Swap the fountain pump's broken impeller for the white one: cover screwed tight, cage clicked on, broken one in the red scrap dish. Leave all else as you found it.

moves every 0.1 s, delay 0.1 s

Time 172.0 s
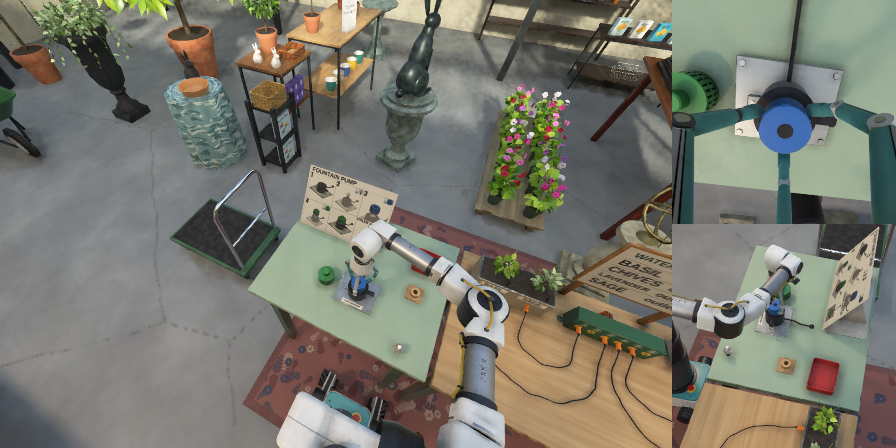C554 R522752363500600500566500425056t500466699i531518699m470517700e592670309

Rt500504500i501501500m501500500
Rt500507499i489494498m511494498
Rt500524493i467481490m532482489
Rt500539485i449471477m550470475
R499502502500497500500t500544482i445469472m555468470
R499501501500480500500
R499501501500460500500t500541484m555468471
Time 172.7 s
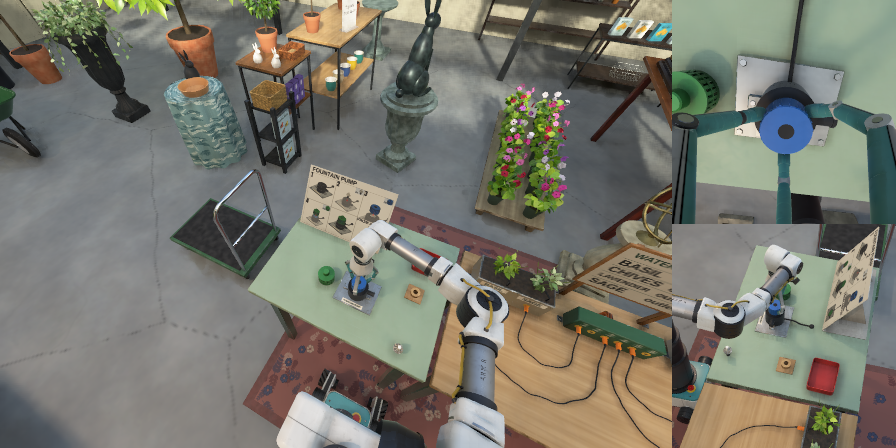C554 R522752363500600500568500427050t500471698i529517699m472516699e592670309

R500501500500445500500
R500501500500440500500
R500501501500439500500
R500501501500439500500
R500501501500440500500
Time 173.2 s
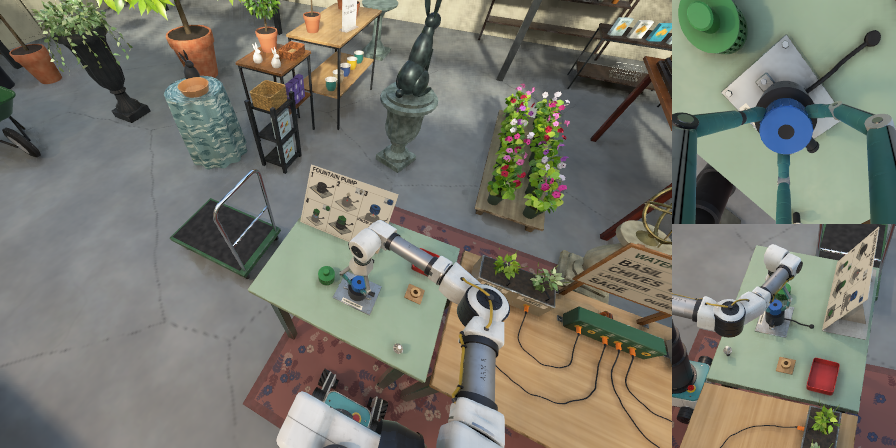C554 R522752362500600500600500510050t500471698i528517699m472516699e592669310

R500501501500440500500
R500501501499439500500
R500501502499439500500
R500501502499439501500
R500501502500439501500
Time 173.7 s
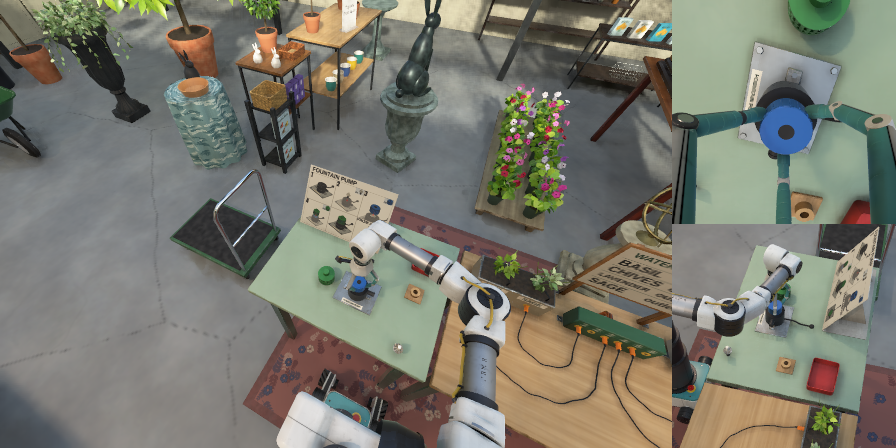C554 R523752362501600500560500580050t500471698i528517699m472515699e592668310

R500501502500439501500
R500501502500439500500m556470471
R500501503500439500500
R499501503499443500500
R499501503499460500500
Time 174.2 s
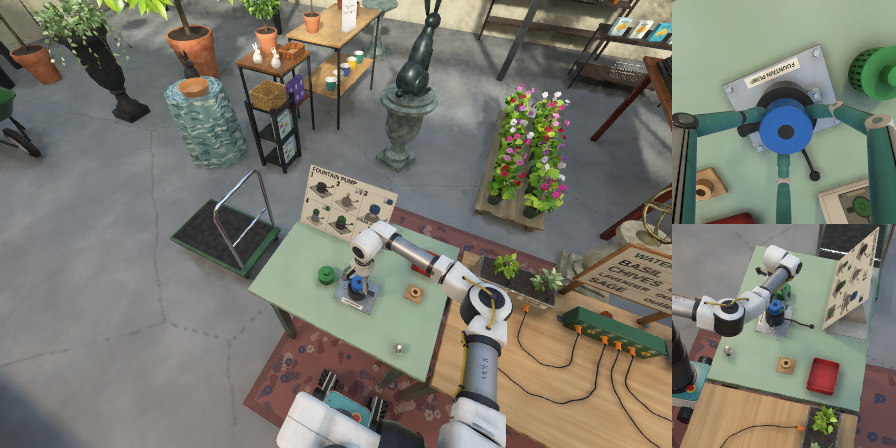C554 R523752362500600501471499596050t500471698i528517699m472516699e593667310

hold
R498501502500493500500
hold
hold
Rt500531490i457476482m544476481
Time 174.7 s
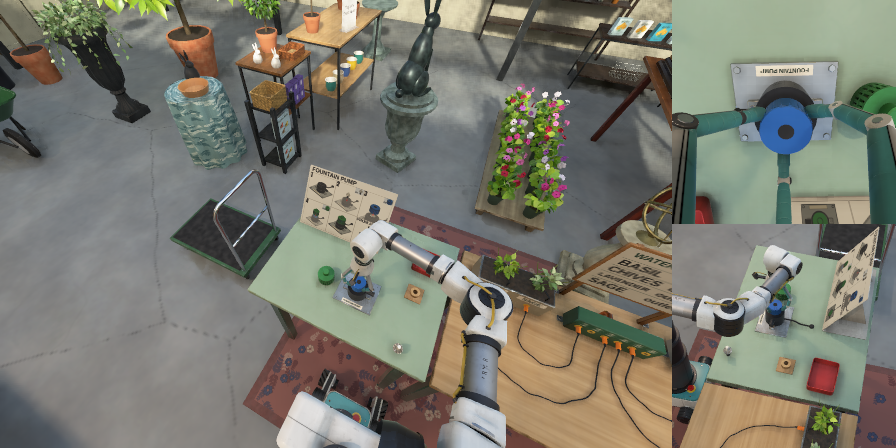C554 R523752362500600500446500584050t500471698i529517699m472516699e592666310

Rt500511497i485492496m516491496
Rt500499500i501500500m499500500
Rt500499500i501501500m499501500
Rt500499500i501501500m499501500
Rt500499500i502501500m499501500
Rt500496500i504503500m496503500
Rt500494501i504502500m496504500
Rt500494501i502501500m497503500
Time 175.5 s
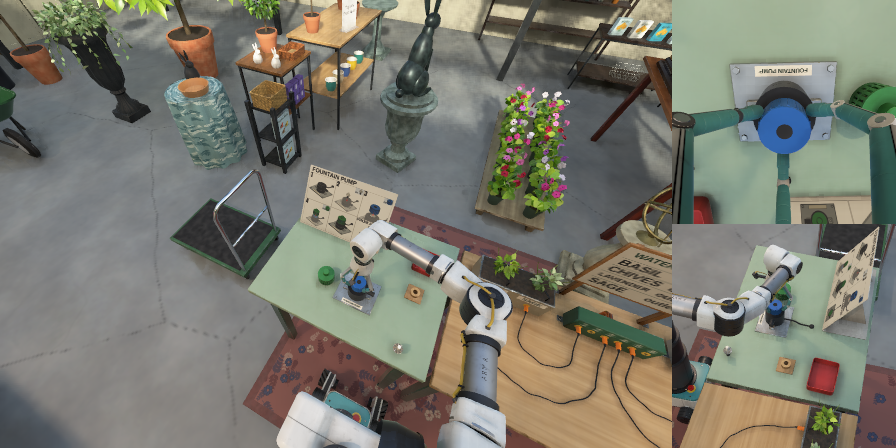C554 R523752362500600500447500585058t500466698i532518699m468517700e592666310

Rt500497501m499501500
hold
hold
R500502501500504500500
R500502501500523500500
R499502502500544500500
